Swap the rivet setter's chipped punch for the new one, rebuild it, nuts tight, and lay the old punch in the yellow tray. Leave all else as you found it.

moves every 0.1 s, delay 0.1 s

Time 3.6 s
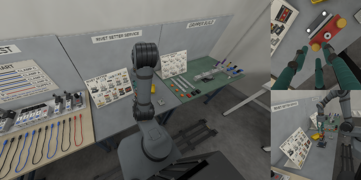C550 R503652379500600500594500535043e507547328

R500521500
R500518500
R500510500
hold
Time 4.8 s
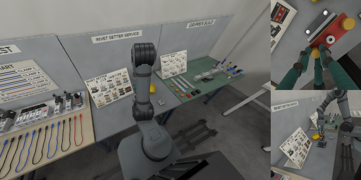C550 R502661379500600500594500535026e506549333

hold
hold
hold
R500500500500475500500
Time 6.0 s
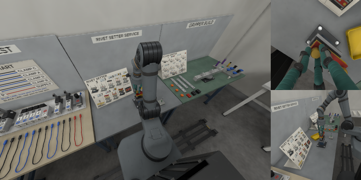C550 R502661379500600500463500593026e512548334

R500500500500442500500
R500500500500442500500
R500500500500441500500
R500500500500442500500
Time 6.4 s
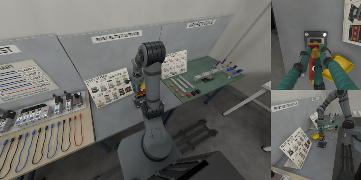C550 R502661379500600500404500529026e515549335

R500500500501442500500
R500500500501442500500
R500500501501441499500
R500500501500441499500
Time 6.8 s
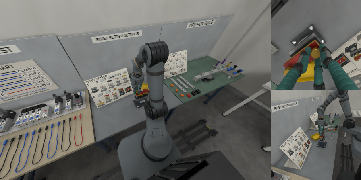C550 R502661379500600500412500453026e518549336

R500500501500441499500
R500500500500442499500
R500500500501442499500
R500500500501442499500
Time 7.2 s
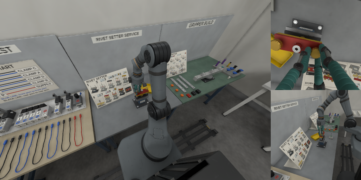C550 R502661379500600500492500400026e520550336

R500500501501442499500
R500500501501441499500
R500500500501445499510
R500500500501466500509
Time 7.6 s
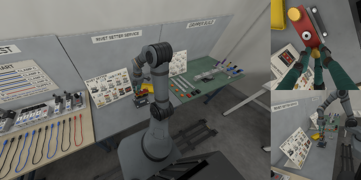C550 R502661379500600500572500431026e522550336

hold
hold
R500500500500504499500
R500500500500525500500
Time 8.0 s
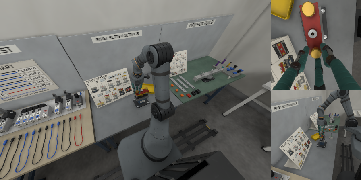C550 R503661379500600500584500446035e523550336

R500500501500547500500
R500500500500557500500
R499500500500558500500
R500500500500559501500
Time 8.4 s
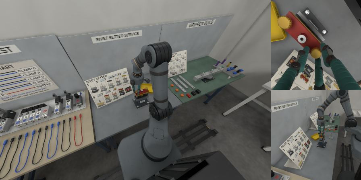C550 R502661379500600500530500405035e521550336

R500500500500559501500
R500500500500558500500
R500500500499558500500
R500500500500558500500
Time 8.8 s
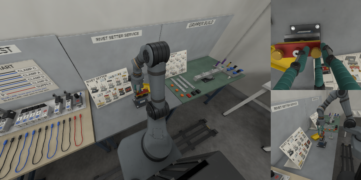C550 R502661379500600500444500417035e519549336

R500500500500558500500
R500500500500559500500
R500500500500559500500e497499499
R500500500500558500500
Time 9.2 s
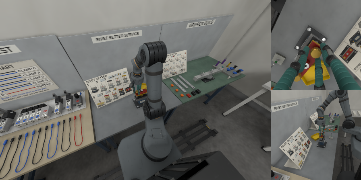C550 R502661379500600500400500492035e516549336

R501500500500558501500
R500500500500558501500
R499500499500558500500
R500500500500558499500
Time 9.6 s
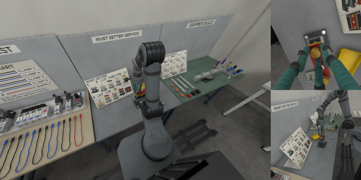C550 R503661379499600500431500572035e515549335

R500500500500559500500
R500500500500559500500
R500500500500558500500
R500500500500558500500
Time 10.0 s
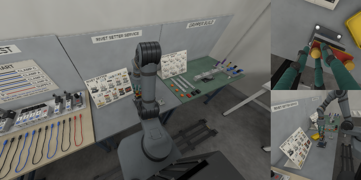C550 R502661379499600500513500599035e511548334

R500500500500558500500
R500500500500558499500
R500500500500555499482
R500500500500534500500
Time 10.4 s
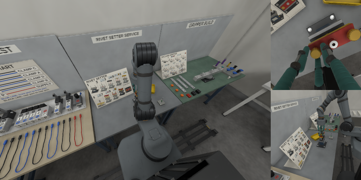C550 R502661379500600500585500553035e507549333

hold
R500500500500501500500
hold
hold
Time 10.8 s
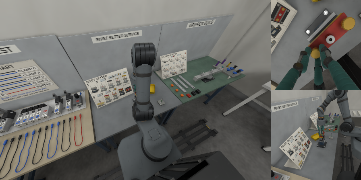C550 R502661379500600500594500535026e506549333

hold
hold
R500500500500496500500
R500500500500475499500
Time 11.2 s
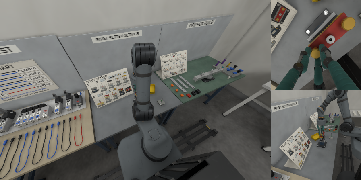C550 R502661379500600500593500535026e506549333

R500500500500453499500
R500500500500444500500e511499502
R500500500500442500500
R500500500500441500500
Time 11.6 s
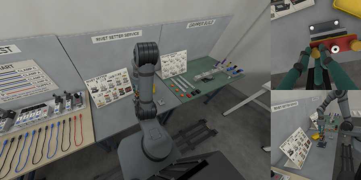C550 R503661379500600500559500581026e509549334

R500500500500442500500
R500500500500442499500
R500500500501442499500
R500500500500441500500
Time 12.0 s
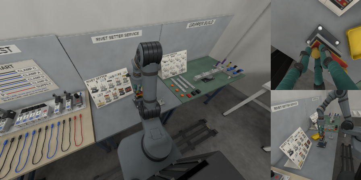C550 R502661379500600500463500593026e512548334

R500500500500441500500
R500500500500442500500
R500500500500442499500
R500500500500442499500
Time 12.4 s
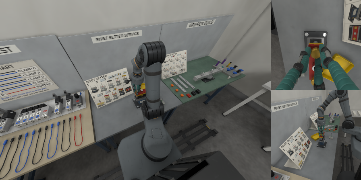C550 R502661379500600500404500529026e515549335

R500500500500442500500
R500500500501441500500
R500500500501441500500
R500500500500442499500
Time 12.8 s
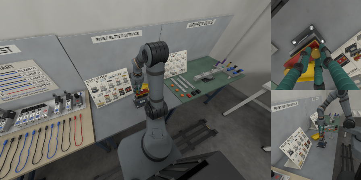C550 R502661378500600500418500443026e518549335

R500500500501442499500
R500500500501441500500
R500500500500442499500
R500500500501442499500
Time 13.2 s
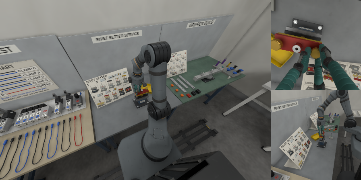C550 R503660379500600500492500400026e520550336

R500499500501441500500
R500499500500441500500
R500499500501446499500
R499499500501467500500
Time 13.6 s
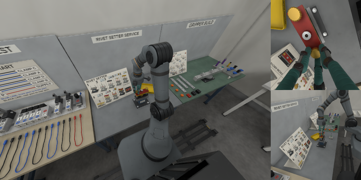C550 R503660378500600500572500431026e522550336

R500499500500488500500
hold
hold
R500500500500500500510
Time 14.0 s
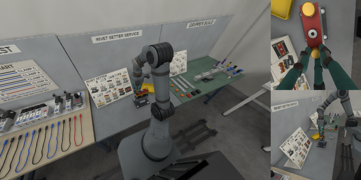C550 R503660378500600500584500446026e523550336

R499500500500500500509
hold
R500500500
R501500500500505500500
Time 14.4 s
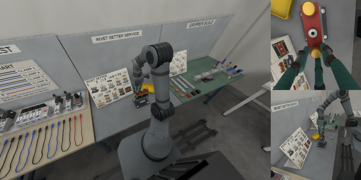C550 R502660379500600500584500447035e523550336

R501500500500525500500
R500500500500547500500
R500500500500557500500
R500500500500558500500
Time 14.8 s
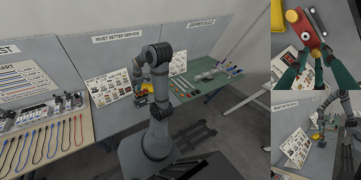C550 R502660379500600500550500413035e522550336

R500500500500558500500
R500500500500559500500
R500500500500559501500
R500500500500558501500
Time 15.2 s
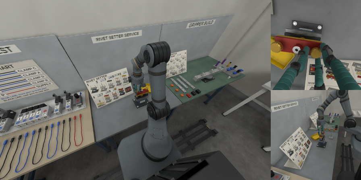C550 R503660379500600500464500407035e520549336

R500500500500558500500
R499500500500558500500
R499500500500559500500e497499500
R500500500500559500500
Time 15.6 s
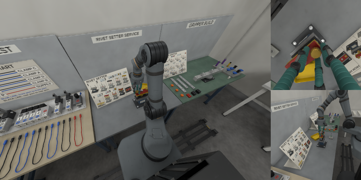C550 R502660379500600500405500470035e517549335

R501500500500558501500
R500500500500558501500
R500500500500558500500
R500500500500558500500
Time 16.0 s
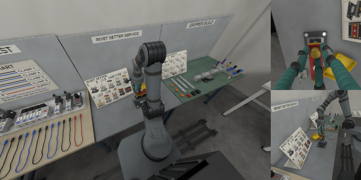C550 R502661379500600500417500556035e516549335

R500500500500558500500
R500500500500559500500
R500500500500559500500
R500500500500558500500
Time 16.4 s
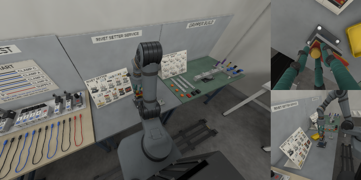C550 R502661379500600500491500600035e512548334

R500500500500558500500
R500500500500558500500
R500500500500558500500
R500500500500555500482
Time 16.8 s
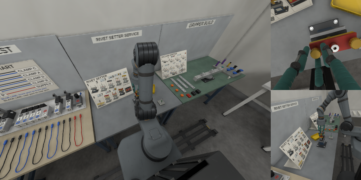C550 R502661379499600500572500570035e509549334

R500500500500534499500
R500500500500511499500
hold
hold
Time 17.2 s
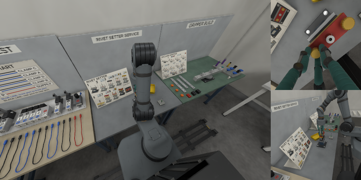C550 R503661379500600500594500534026e506549333

hold
hold
hold
R500500500500496500500
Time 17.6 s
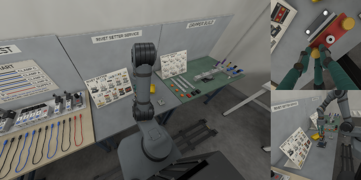C550 R502661379500600500594500535025e506549333

R500500500500475500500
R500500500500453500500
R500500500500443500500
R500500500500442499500
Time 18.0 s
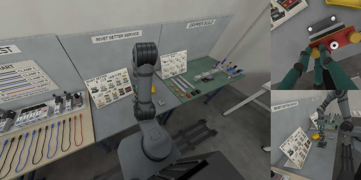C550 R502661379500600500567500574025e507549333

R500500500500442499500e511500502
R500500500500442499500
R500500500500442500500
R500499500500441500500
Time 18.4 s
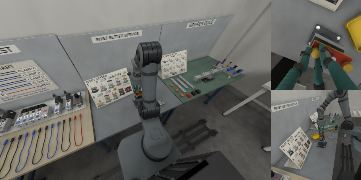C550 R502660379500600500484500599025e511548334

R500500500500441499500
R500500500500442499500
R500500500500442499500
R500500500501442500500
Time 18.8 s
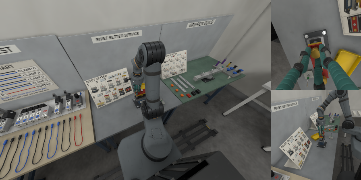C550 R502660379500600500413500550025e515549335

R500500500501442500500
R500499500501441499500
R500499500501441499500
R500499500500442499500
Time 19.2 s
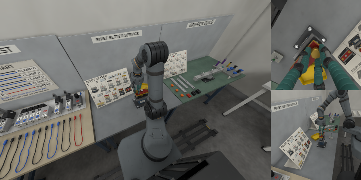C550 R502660378500600500407500463025e518549335

R500499500500442500500
R500499500501441500500
R500499500501441499500
R500499500501442499500
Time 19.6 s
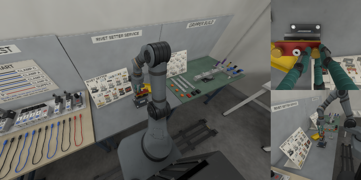C550 R503660378500600500471500404025e520549336

R500499500501442500500
R500499500501442500500
R500499500501441499500
R500499500501446500510
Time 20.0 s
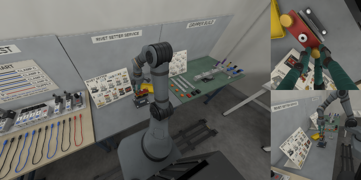C550 R503660378500600499556500417025e522550336

R500499500501467500500
R500500500501488500500
hold
R500500501500505500500
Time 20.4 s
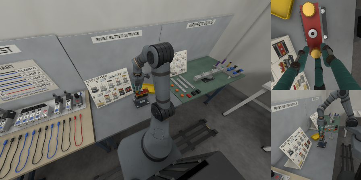C550 R503660379500600500585500447035e523550336

R500500501500525500500
R500500500500547500500
R500500499500557500500
R500500500500558500500
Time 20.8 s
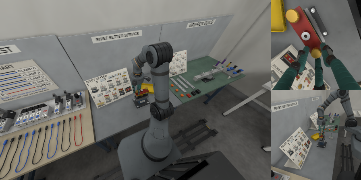C550 R503660379500600500550500413035e522550336

R500500500500559500500
R500500500499559500500
R500500500499558501500
R500500500500558501500
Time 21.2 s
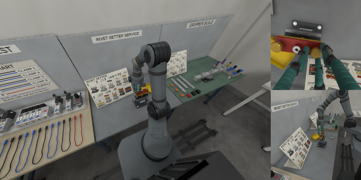C550 R502660379500600500463500407035e520549336

R500500500500558500500
R500500500500558500500
R499500500500559500500
R500500500500559500500
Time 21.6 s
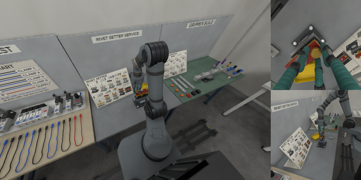C550 R503660379500600500405500470035e518549335

R500500500500558500500
R500500500500558500500e496499499
R500500500500558500500
R501500500500558500500
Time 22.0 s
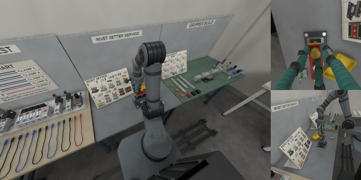C550 R502660379500600500411500546035e515548335

R500500500500558500500
R499500500500558500500
R500500500500559500500
R500500500500559500500
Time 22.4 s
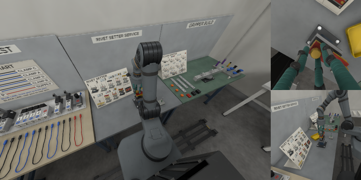C550 R502660379500600500491500600035e512548334

R500500500500558500500
R500500500500558500500
R500500500500558500500
R500500500500554500482
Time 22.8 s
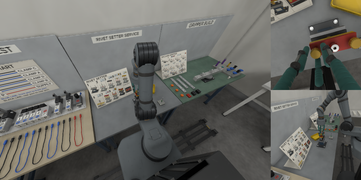C550 R502660379499600500572500569035e509549333

R500500499500534499500
hold
R500500500500501500500
hold
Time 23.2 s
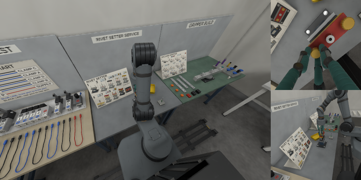C550 R502660379500600500594500535026e506549333

hold
hold
hold
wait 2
R500500500500475500500
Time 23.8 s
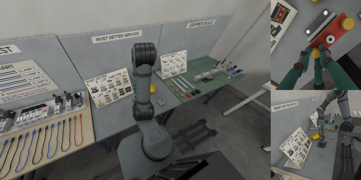C550 R502660379500600500594500535025e506549333

R500500500500450499500
R500500500500442499500e510499502
R500500500500442499500
R500500500500442500500
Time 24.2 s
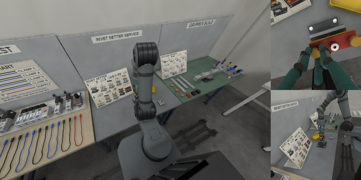C550 R502660379500600500558500582025e509548333

R500500500500442500500
R500500500500442499500
R500500500500441499500
R500500500500441500500
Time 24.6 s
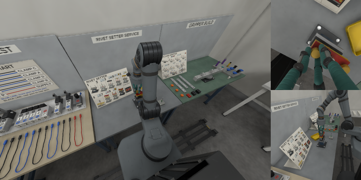C550 R502660379500600500474500596025e512548334

R500500500500442500500
R500500500501442500500
R500500500501442500500
R500500500500442499500
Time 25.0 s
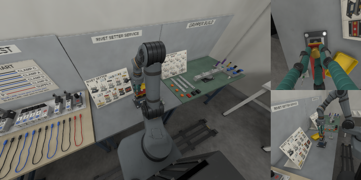C550 R502660378500600500408500540025e515549335

R500500500501442499500
R500500500501441500500
R500500500500441500500
R500500500500441499500
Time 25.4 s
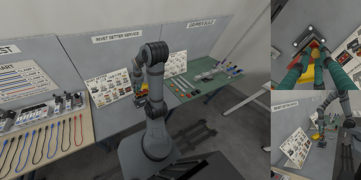C550 R503660379500600500412500453025e518549335

R500500500501442499500
R500500500501442500500
R500500500500441499500
R500500500501441499500
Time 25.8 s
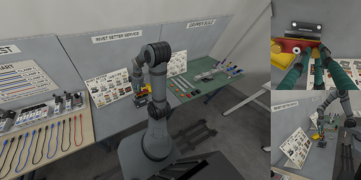C550 R503660379500600500481500402025e521549336

R500500500501442500500
R500500500500442499500
R500500500501446499510
R500500500501466500500
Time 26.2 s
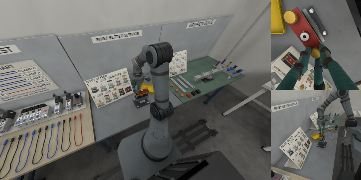C550 R502660379500600500564500423025e522550336

R500500500500488500500
hold
R500500501500505500500
R500500501500525500500
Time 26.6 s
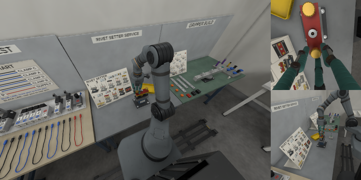C550 R503660379500600500585500447036e523550336

R500500500500547500500
R499500500500557500500
R499500500500558500500
R500500500500559500500
